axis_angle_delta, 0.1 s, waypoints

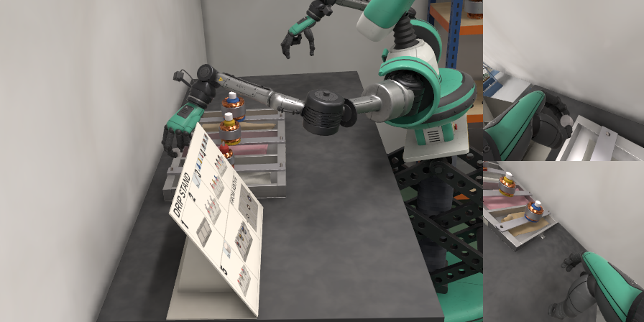R 483 -274 187, 1 0 -100, 92 40 1, 74, tips 15 2 125, 24 91 126, 7 91 125, -10 40 66, -21 39 59. L 665 476 146, 16 0 -99, -36 -93 -6, 16, tips 17 -33 123, 24 -64 125, 6 -63 124, -11 -43 56, -22 -42 51. Base. Camera 20 1769 845, 30 -84 -46, -95 -30 -7

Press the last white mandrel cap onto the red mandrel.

right position: 0.1 0.0 0.0; rotation: -0.16 0.42 0.89 0.4; gripper: 7.4; thumb: 0.0 0.0 0.0; index: 0.0 0.0 0.0; middle: 0.0 -0.1 0.0; ring: 0.0 0.0 0.0; little: 0.0 0.0 0.0
left position: -0.7 -1.1 0.7; rotation: -0.02 0.08 1.00 3.3; gripper: 0.1; thumb: 0.2 -1.7 -0.6; index: -0.2 1.2 -0.4; middle: 0.0 0.6 -0.3; ring: 0.0 0.0 0.0; little: 0.0 0.0 0.0
base: 0.0 0.0 0.0
